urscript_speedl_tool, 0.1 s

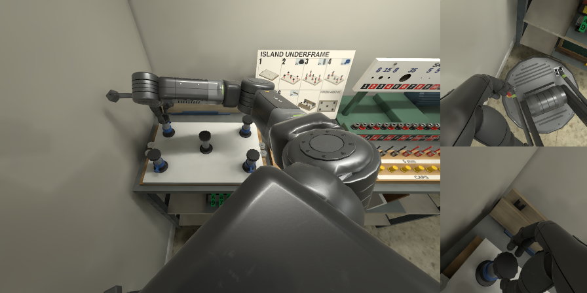R -223 465 478, -1 100 1, -14 -1 99, 42, tips 12 16 124, 25 74 126, 5 72 125, -10 43 56, -22 42 51. L -176 628 -106, 68 71 -17, 56 -66 -51, 96, tips 15 12 123, 21 -106 124, 4 -106 125, -13 -107 122, -28 -104 102. Base. Head -46 54. Camera 1418, 1 81 58, 100 -1 0

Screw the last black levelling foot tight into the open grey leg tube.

speedl(in_tool([-0.042, 0.053, -0.038, 0.00, 0.01, 0.09]), a=5) # right
rq_move(111) # right
set_thumb([0.015, -0.002, 0.000]) # right
set_index([-0.002, 0.016, 0.000]) # right
set_middle([0.000, 0.015, 0.000]) # right
set_ring([0.000, 0.000, 0.020]) # right
set_little([0.000, -0.010, 0.030]) # right
speedl(in_tool([0.000, 0.000, 0.000, 0.00, 0.00, 0.00]), a=5) # left
rq_move(0) # left
set_thumb([0.000, 0.000, 0.000]) # left
set_index([0.000, 0.000, 0.000]) # left
set_middle([0.000, 0.000, 0.000]) # left
set_ring([0.000, 0.000, 0.000]) # left
set_little([0.000, 0.000, 0.000]) # left
set_base([0.000, 0.000, 0.00])
set_head([0.00, 0.00])
